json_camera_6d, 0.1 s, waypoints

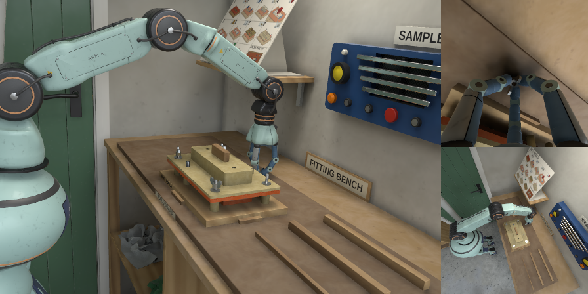R 118 72 1317, -7 96 29, 55 28 -79, 11, tips 0 -14 146, 11 8 146, -11 7 146. Base. Camera 475, 6 -96 -29
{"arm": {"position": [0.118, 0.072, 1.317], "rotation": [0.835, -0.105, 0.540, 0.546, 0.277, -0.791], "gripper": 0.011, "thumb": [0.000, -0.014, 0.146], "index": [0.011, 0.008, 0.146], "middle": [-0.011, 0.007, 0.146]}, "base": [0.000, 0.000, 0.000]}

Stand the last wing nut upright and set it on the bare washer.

{"arm": {"position": [0.119, 0.048, 1.297], "rotation": [0.841, -0.104, 0.530, 0.537, 0.277, -0.797], "gripper": 0.000, "thumb": [0.000, -0.004, 0.142], "index": [0.004, 0.000, 0.141], "middle": [-0.003, 0.001, 0.141]}, "base": [0.000, 0.000, 0.000]}
